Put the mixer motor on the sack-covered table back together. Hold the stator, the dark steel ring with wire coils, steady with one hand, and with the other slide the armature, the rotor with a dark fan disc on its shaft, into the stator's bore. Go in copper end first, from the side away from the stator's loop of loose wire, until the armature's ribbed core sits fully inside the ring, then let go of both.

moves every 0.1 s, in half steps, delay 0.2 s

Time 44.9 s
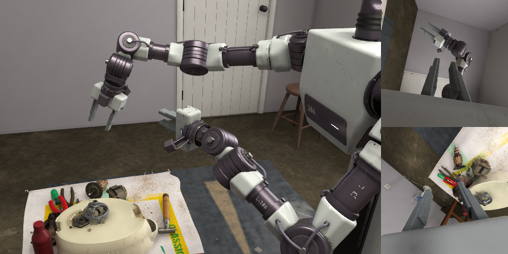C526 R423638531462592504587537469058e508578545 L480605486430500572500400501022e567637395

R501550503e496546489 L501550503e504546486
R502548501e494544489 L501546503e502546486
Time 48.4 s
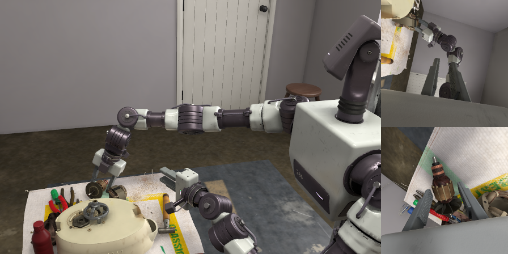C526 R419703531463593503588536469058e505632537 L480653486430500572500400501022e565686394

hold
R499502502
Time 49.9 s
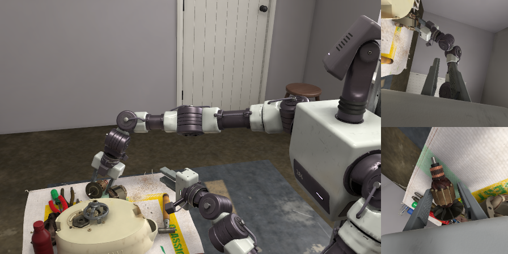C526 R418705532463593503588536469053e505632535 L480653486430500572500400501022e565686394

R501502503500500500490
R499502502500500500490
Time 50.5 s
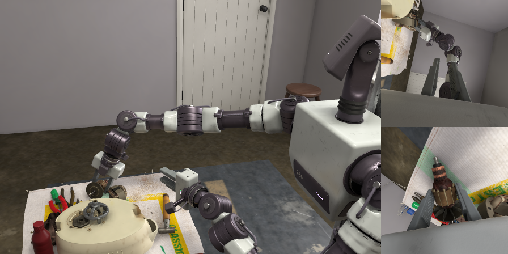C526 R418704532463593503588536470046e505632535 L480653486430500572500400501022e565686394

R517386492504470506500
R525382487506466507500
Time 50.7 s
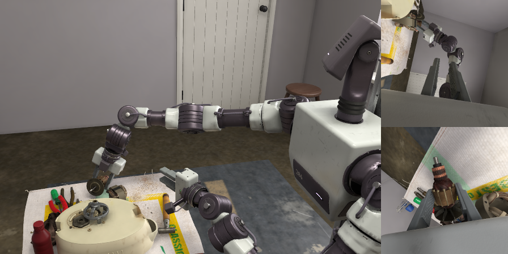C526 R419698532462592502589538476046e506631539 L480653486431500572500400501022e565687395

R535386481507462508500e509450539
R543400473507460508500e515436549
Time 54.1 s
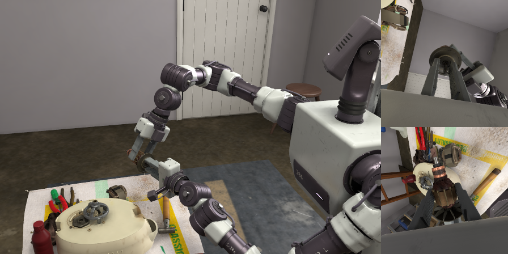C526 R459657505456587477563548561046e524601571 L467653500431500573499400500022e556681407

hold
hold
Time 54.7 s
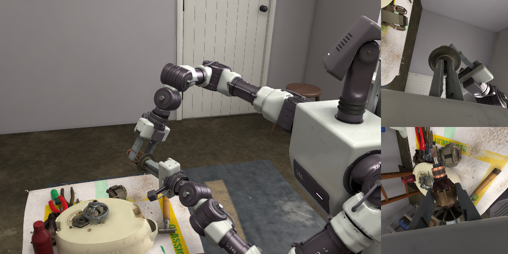C526 R459657505456587477563548561046e524601571 L467653500431499573500400500007e556681407

R501500503499500502540
R501500503500500500540
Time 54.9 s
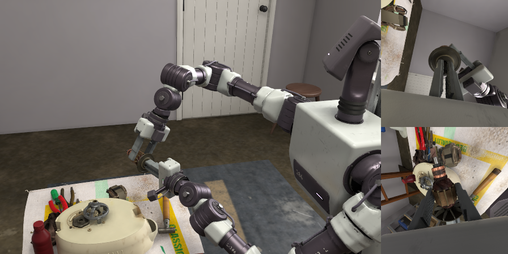C526 R459657505456587477563548561046e524601571 L467653500431499573500400500007e556681407

R501502503500500500540
hold
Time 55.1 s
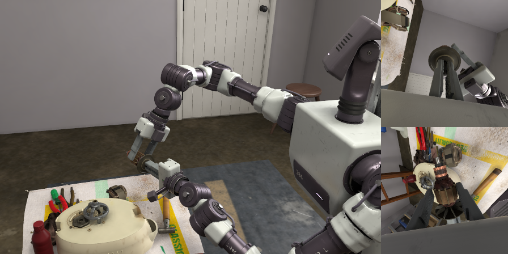C526 R459657505456587477563548561055e524601571 L467654500431501573499400501007e556681407

hold
hold
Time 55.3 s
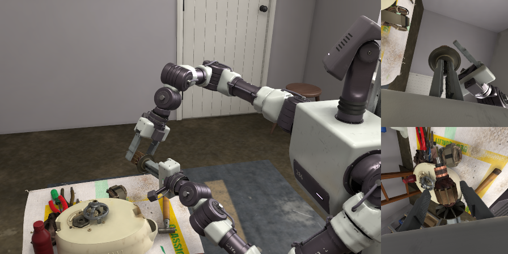C526 R459656505456587477563548561072e524601571 L467654500431501573499400501007e555681407

hold
Re493484490 L502498501502500501500
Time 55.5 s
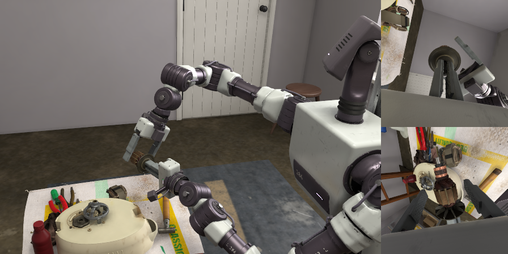C526 R459657505456587477563548561090e524601571 L467653500431501573499400501007e555680407

hold
R498500505502496501500 L510500493
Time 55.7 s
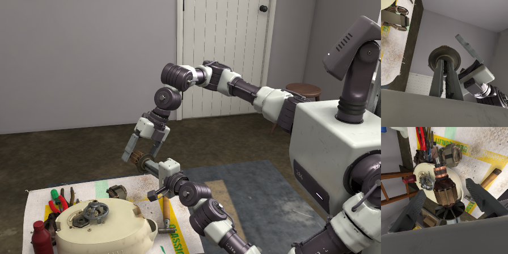C526 R459657505456587477563548561095e524601571 L467653500431501573499400501007e555680407

R491500516505486504500 L525500478
R480502524510474507500 L545500459
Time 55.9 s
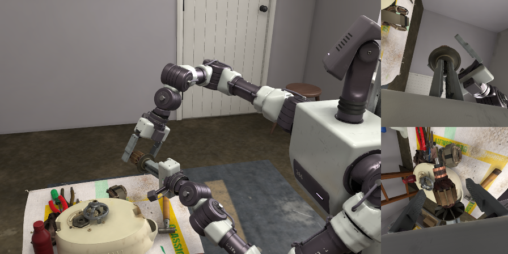C526 R459657505456587477563548561095e525600571 L467653500431501573499400500007e556680407

R477508531517462512500 L559500441
R478516530519454515500 L570500433
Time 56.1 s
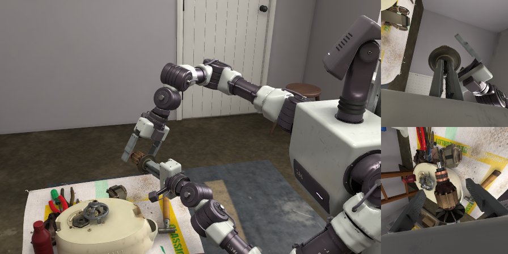C526 R458657505456587477560548564095e525600571 L469653498431501573499400500007e557681406

R482526529521450516500 L570500428
R483532528521448516500 L566498437
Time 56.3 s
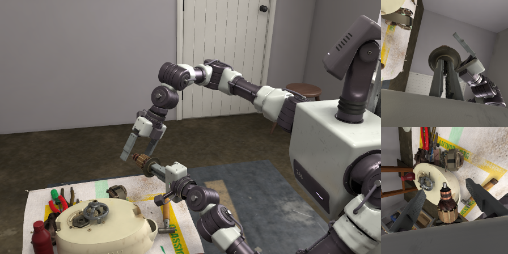C526 R456657508456586476551547572095e526601572 L474653493431501573499400500007e560684400

R487536525521446516500 L554498448
R490538522520446518500 L537498466
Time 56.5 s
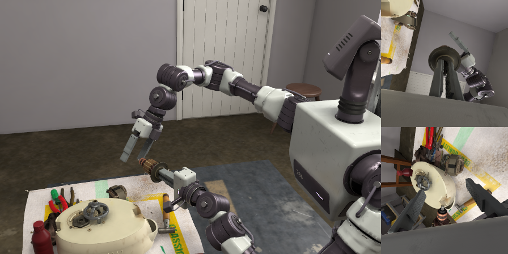C526 R454659511455586474536543583095e527602574 L481653486431501573499400500007e565686393

R493540521520446518500
R495540520520448518500 L505500498
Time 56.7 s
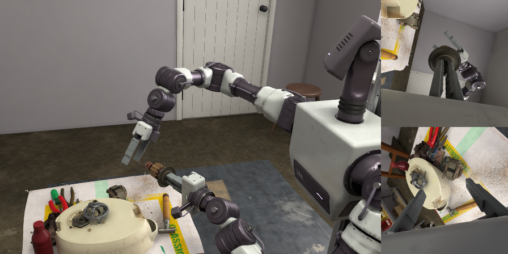C526 R453662513456586473519538590095e528604575 L486653480431501573499400500007e569687388

R493540521521448516500
R492542518523448517500
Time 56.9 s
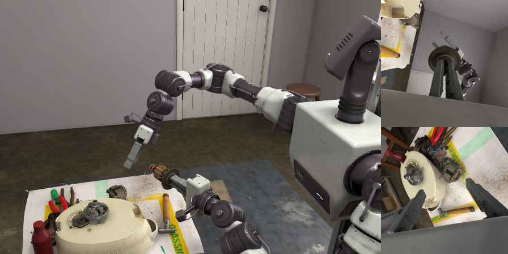C526 R452666515456585471500533595095e529606576 L488653478431501573499400500007e571688385

R492544514523446517500
R491548511521448516500
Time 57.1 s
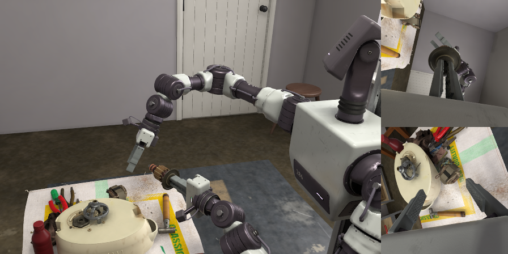C526 R451670516457585469482526595095e530607577 L488653478431501573499400500007e571688385

R489548506519450515500
R487546501518456515500
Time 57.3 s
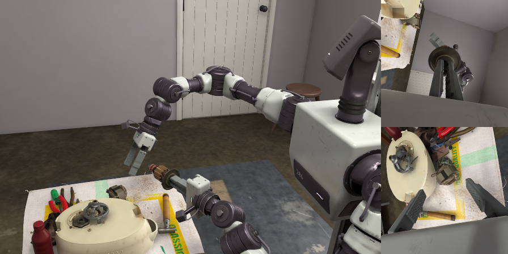C526 R450674518458585468464517592095e530609577 L488653478431501573499400500007e571688385

R487538494514466513500
R491526496507480508500
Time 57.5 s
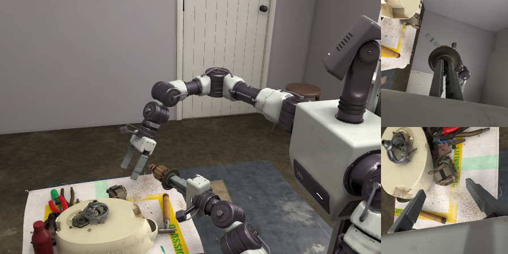C526 R449678518459585467449509586095e529610576 L488653478431501573499400500007e571688385

R496514498503490503500
hold
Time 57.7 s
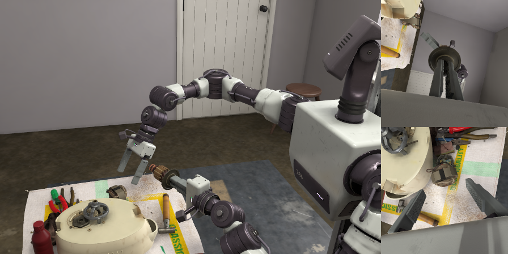C526 R448682518460585466438502579095e528611575 L488653478431501573499400500007e571688385

R502502501500500500500
hold
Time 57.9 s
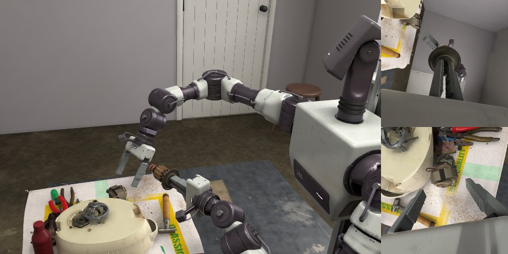C526 R447683517460585466435500576095e527612575 L488653478431501573499400500007e571688385

hold
R499500502
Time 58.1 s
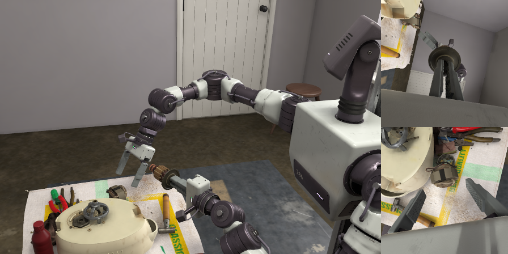C526 R447683517460585465435500576095e527612575 L488653478431501573499400500007e571688385

L502498501
hold
hold
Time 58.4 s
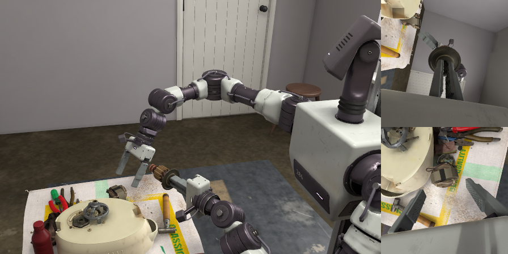C526 R447683517460585466435500576095e527612575 L488653478431501573499400500007e571688385

L501498503
hold
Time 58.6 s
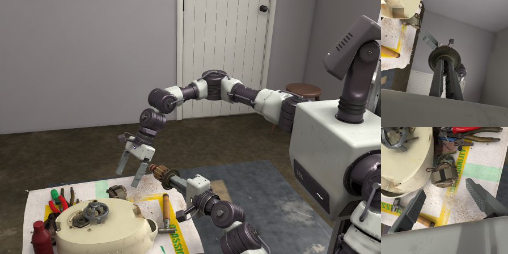C526 R447683517460585466435500576095e527612574 L488653478431501573499400500007e571688385

hold
R494518495
R483536488
R474558480e464512464
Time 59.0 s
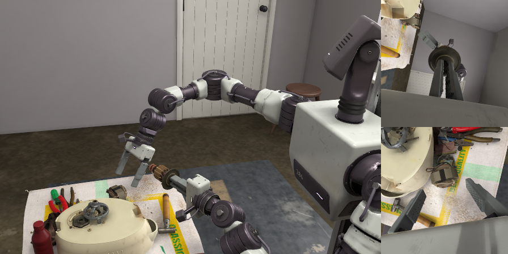C526 R447683517460585466435500576095e527612574 L488653478431501573499400500007e571688385

R469566477
R471564476
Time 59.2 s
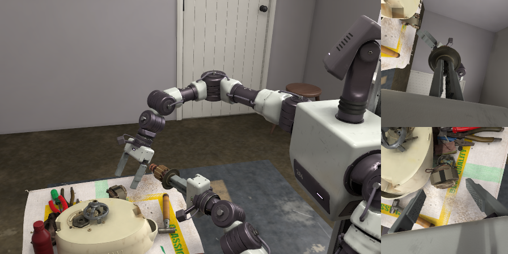C526 R446686516460585466435500576095e525613573 L488653478431501573499400500007e571688385

R476558480
R481544485
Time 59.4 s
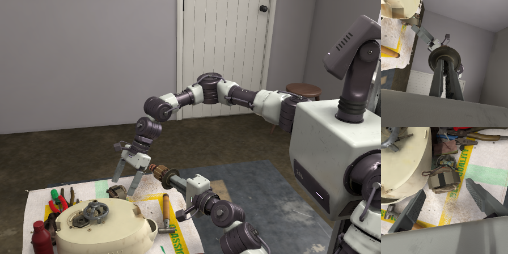C526 R443692514460585466435500576095e522614570 L488653478431501573499400500007e571687385

R487532490
R494516495
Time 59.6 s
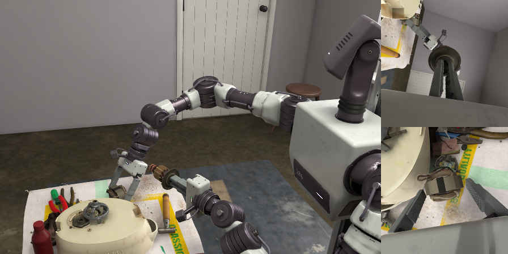C526 R440697511460585466435500576095e519617566 L488653478431501573499400500007e571687385

hold
hold
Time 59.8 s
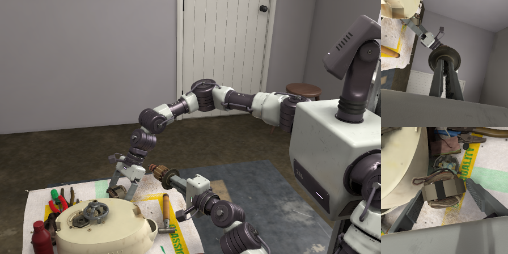C526 R438701510460585466435500576095e518618564 L488653478431501573499400500007e571687385

hold
hold
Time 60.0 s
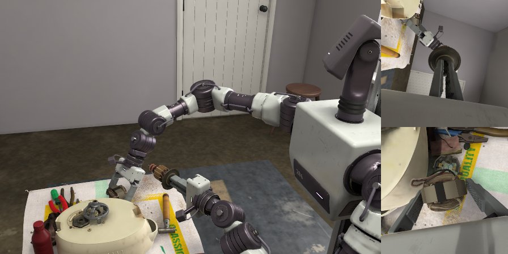C526 R438701510460585466435500576095e518619564 L488653478431501573499400500007e571687385

R499502502500500500460
R499502502500500500460
R501502503500500500460
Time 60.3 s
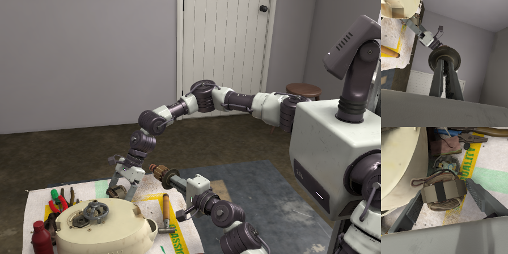C526 R438701510460585466435500576095e518619564 L488653478431501573499400500007e571687385

R501500503500500500460
R501500503500500500490
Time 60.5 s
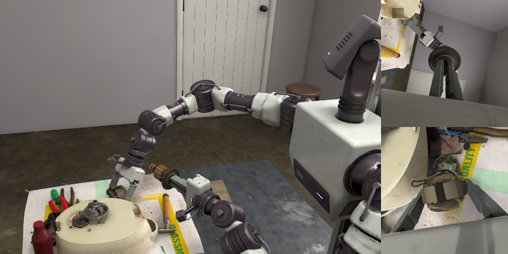C526 R438701510460585466435500576085e518619564 L488653478431501573499400500007e571687385

R501500503500500500490
R501498503500502500490
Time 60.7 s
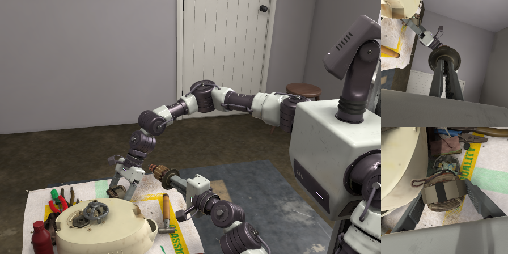C526 R438701510460585466435500576085e518619564 L488653478431501573499400500007e571687385

R507480508499504502500
R515456516499510502500
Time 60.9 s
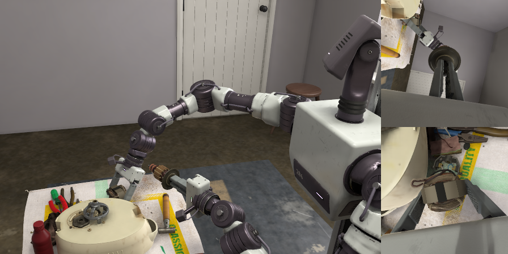C526 R438701510460585466435500576085e518619564 L488653478431501573499400500007e571687385

R521418522497518503500
R526396525496526500500
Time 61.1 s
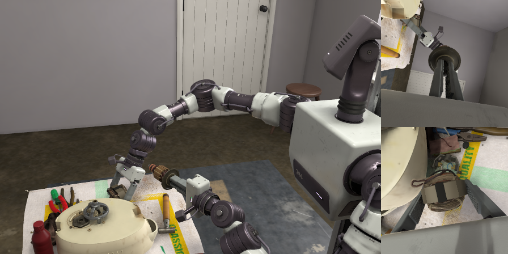C526 R439700511460585467436500577085e518619564 L488653478431501573499400500007e571687385

R517398521494534499500
R507412514494540499500
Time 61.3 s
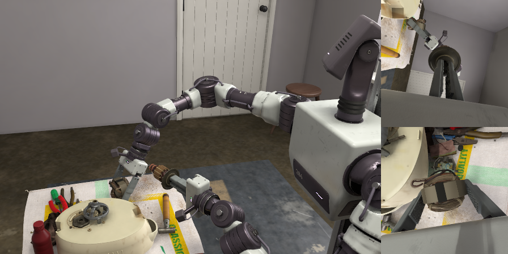C526 R441692513457585469442500581085e521616568 L488653478431501573499400500007e571687385

R499424508493542501500
R498428505493544501500
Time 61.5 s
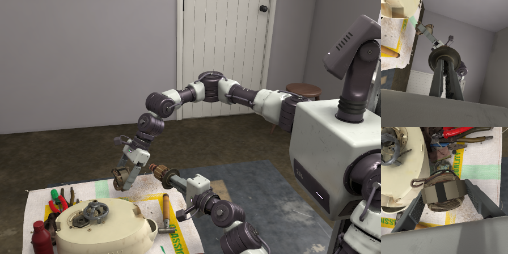C526 R443683515454584473451502587085e524612571 L488653478431501573499400500007e571687385

R499432506493544501500
R500436504493544501500
